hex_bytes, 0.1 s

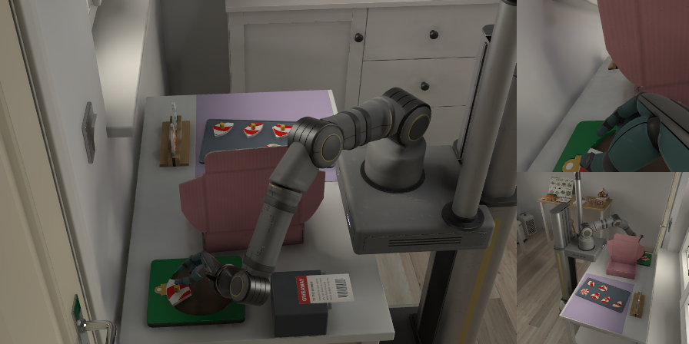R -174 1139 1028, -83 55 8, 10 0 100, 14, tips 13 20 105, 13 58 105, 6 36 62. Base. Camera 1200, 0 64 77, 100 1 0

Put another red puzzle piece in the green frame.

7CD88E73482F7C27CDD27800800800800800800800800800800800800
